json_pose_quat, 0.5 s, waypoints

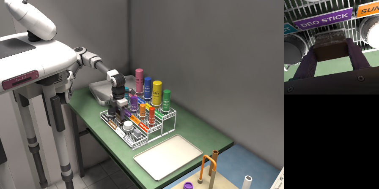R 501 -159 74, 0 0 -100, -23 -97 0, 50. Base. Camera -381 -1081 958, 66 56 -51, 65 -76 1
{"arm": {"position": [0.501, -0.159, 0.074], "rotation": [0.001, -0.993, 0.114, -0.002], "gripper": 0.050}, "base": [0.000, 0.000, 0.000]}

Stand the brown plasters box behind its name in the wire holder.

{"arm": {"position": [0.501, -0.159, 0.078], "gripper": 0.063}}
